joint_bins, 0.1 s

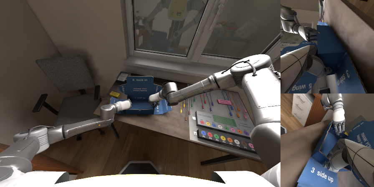R joints 78 47 -116 105 59 -14 8, 574 -110 41, 8 -10 -99, 12 99 -9, 0, tips 17 41 134, 18 53 135, 7 48 68, -11 47 60. L joints 27 44 -68 100 -25 -21 16, 609 107 41, 78 3 -62, -11 99 -9, 0, tips 17 -43 134, 18 -56 136, 7 -48 68, -11 -47 60. Torso joints 769. Base. Head 0 49. Camera 133 0 705, 66 0 -75, 0 -100 0

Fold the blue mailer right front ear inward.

128 128 128 128 128 128 128 0 128 128 128 128 128 128 128 128 128 128 128 128 122 124 136 125 121 133 127 0 128 128 128 128 128 128 128 128 128 128 128 128 128 128 128 128 128 128
